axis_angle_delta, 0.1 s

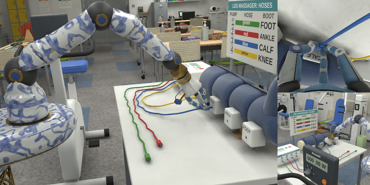R 732 -164 59, 55 -9 -83, 28 96 9, 7, tips 0 -24 145, 5 3 147, -5 2 147. Base. Camera -9 -1039 480, 43 85 -30, 88 -46 -6

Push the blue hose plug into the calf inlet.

position: 0.6 -0.2 0.0; rotation: 0.48 -0.88 -0.06 0.1; gripper: 2.8; thumb: 0.0 2.3 -1.1; index: -3.3 -1.9 -3.0; middle: 3.3 -1.7 -3.0
base: 0.0 0.0 0.0
